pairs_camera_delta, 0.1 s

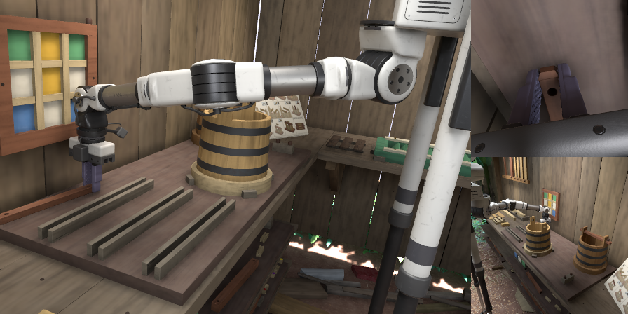R -370 74 990, -10 95 28, 88 22 -42, 19. Base. Camera 430, 10 -95 -29

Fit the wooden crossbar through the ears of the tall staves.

position x=+0 y=-5 z=-1 grip=-18 | base forward=+0 left=+0 turn_left=+0.0
